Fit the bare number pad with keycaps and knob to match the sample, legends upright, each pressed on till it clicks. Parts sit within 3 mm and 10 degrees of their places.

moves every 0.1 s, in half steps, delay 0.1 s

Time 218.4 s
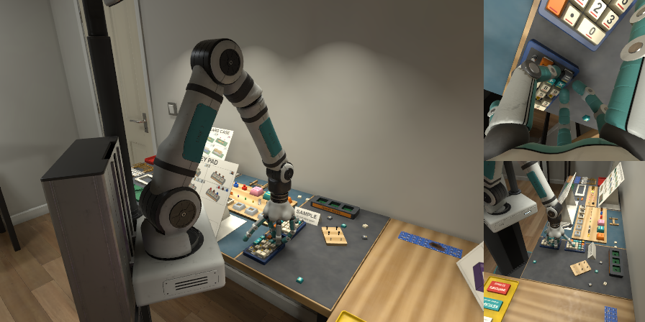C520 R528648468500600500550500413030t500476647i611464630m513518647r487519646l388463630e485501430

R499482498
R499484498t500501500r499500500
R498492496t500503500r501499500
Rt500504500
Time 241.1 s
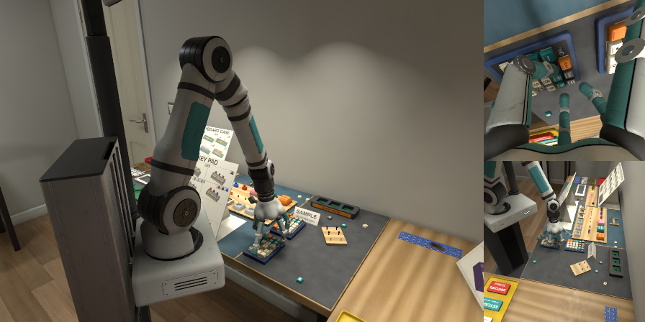C520 R526647468518598494593481467051t500467647i611464631m520527646r480528647l388464630e479499431

R502470495
R498464488t500491500
R497466481t500512498
R499480485t500522496
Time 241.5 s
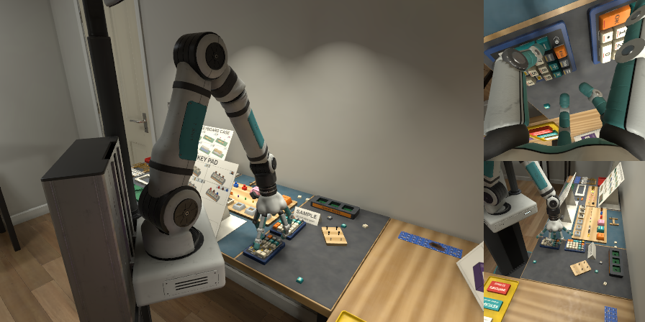C520 R527640467519598493592480467068t500442651i611464631m520527646r480528647l388464630e474496425

R499492494t500521496
R499498498t500513497
hold
hold
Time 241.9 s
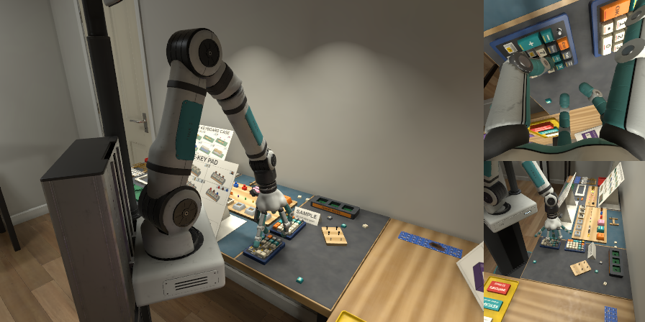C520 R526639466519598493592480467053t500464647i611464631m520527646r480528647l388464630e473496425

hold
hold
R501500497
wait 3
R502500499
R510500502501500502500
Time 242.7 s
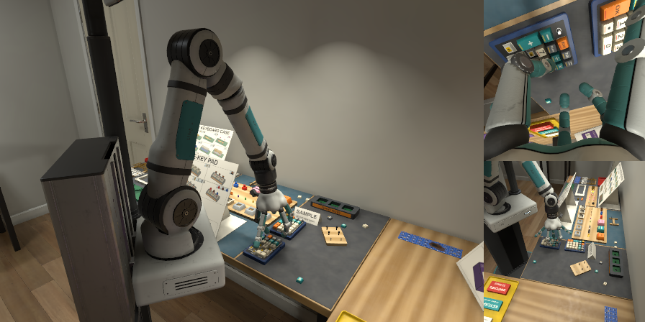C520 R527639466519598493592480467052t500465647i611464631m520527646r480528647l388464630e474496425

R529500508504504507500
R549500513506506512500
R576502521507510517500
R599502530507512517500
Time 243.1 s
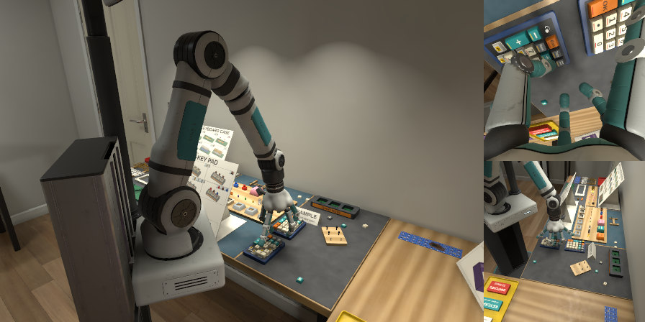C520 R535639468512599496592487464052t500465647i611464631m520527646r480528647l388464630e482499428

R614504537508514516500
R621504538507514514500
R624504539504514507500
R624502539503516501500
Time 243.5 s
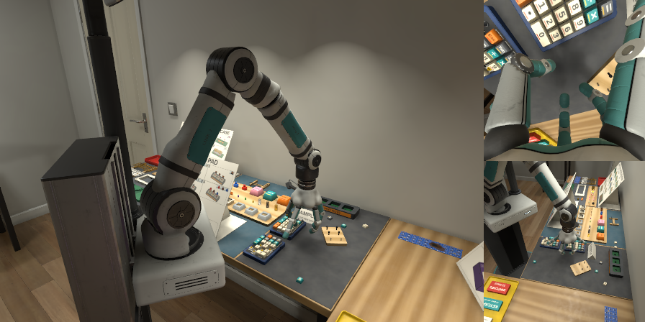C520 R560641477500600500589500454052t500465647i611464631m520527646r480528647l388464630e500510435

R622502540502516499500
R621502538501516497500
R617502538501514497500
R613500536501514497500
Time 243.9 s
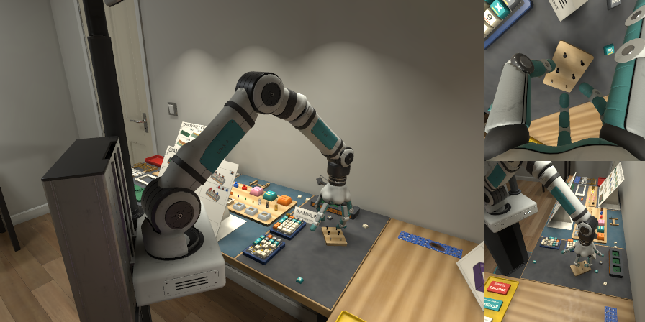C520 R587642486499600500582501443052t500465647i611464631m520527646r480528647l388464630e515526441

R603502532501514497500
R590504530501510497500
R578506525501510497500
R565512520501508497500
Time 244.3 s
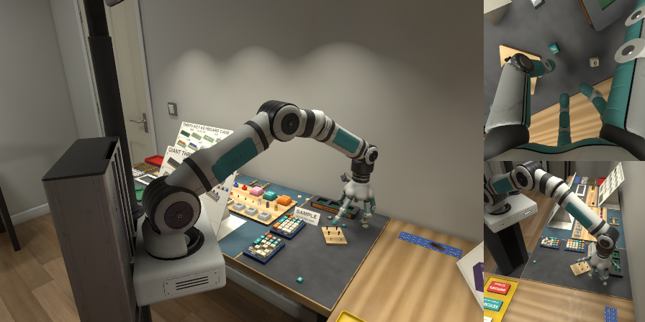C520 R608643493499600500577501436052t500465647i611464631m520527646r480528647l388464630e527547446

R550516514501506497500
R530520509
R513518504502502499500
R503508501
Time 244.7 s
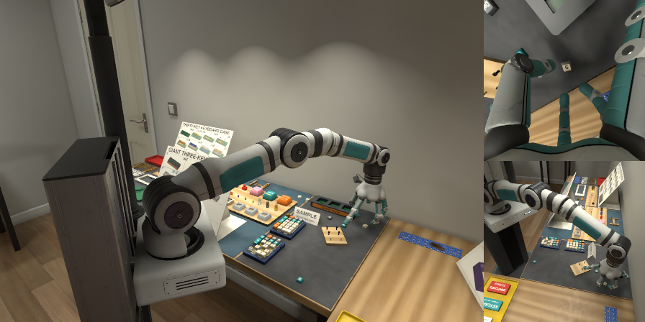C520 R618648496499600500574500433052t500465647i611464631m520527646r480528647l388464630e531563447

hold
hold
hold
hold
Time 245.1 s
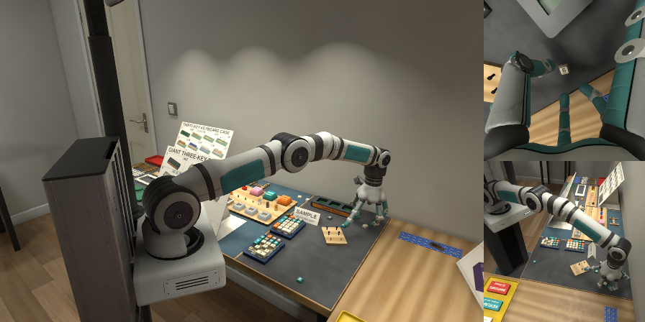C520 R618648497500600500574501433052t500465647i611464631m520527646r480528647l388464630e531563447

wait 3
R500508504t500503500i502499498m499498500r501498500l499500499
R501522511t500507500m497496500r503495500
R500528509t500510500m495493500r505492500
R501522502t500511500m494491500r506491500
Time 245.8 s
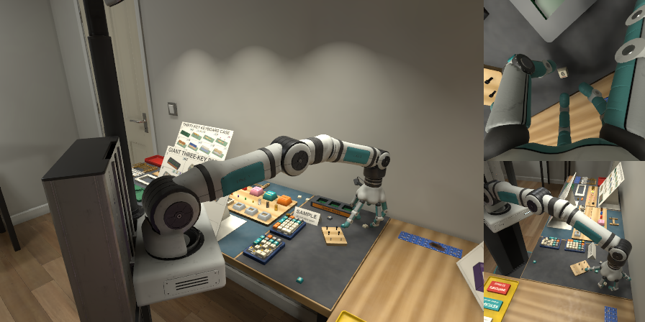C520 R618652499499600500574501433046t500470647i611464631m518525646r482525647l389464631e532569449

R498514496t500511500m493490500r507490500l498499498
R498508496t500511500m493490500r507490500
Rt500506500m494491500r506491500
R496500497t500506500m497496500r503495500
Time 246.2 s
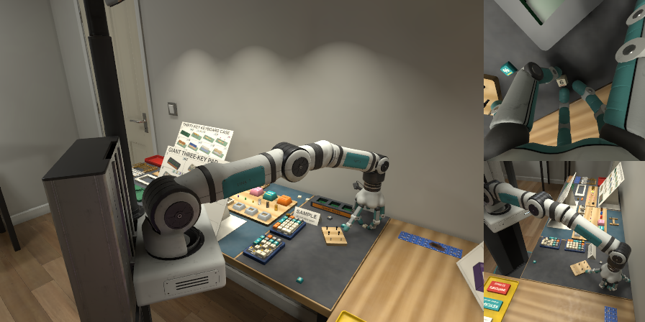C520 R619655499500600500574501433020t500483647i611464631m511515647r489515647l388464630e532571449

Rt500502499m499499499r501499499
Rt500503499i501500499m499499499r501499499l501500500
hold
R498498496
